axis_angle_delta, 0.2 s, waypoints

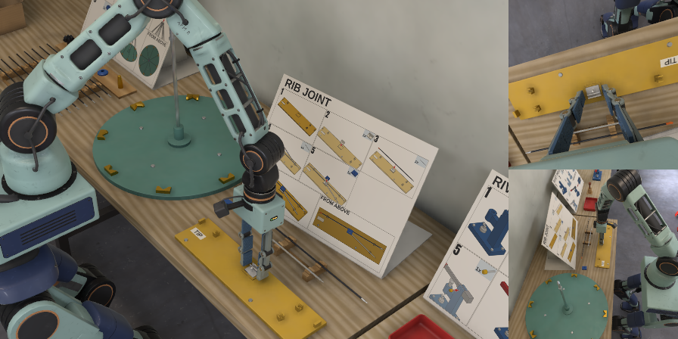R 331 -322 36, -6 0 -100, 0 100 0, 42. Base. Camera -413 -1257 1217, 49 62 -62, 78 -62 0

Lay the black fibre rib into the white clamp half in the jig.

position: 0.1 -0.1 1.6; rotation: 0.98 0.18 0.09 0.6
base: -0.1 0.0 0.0
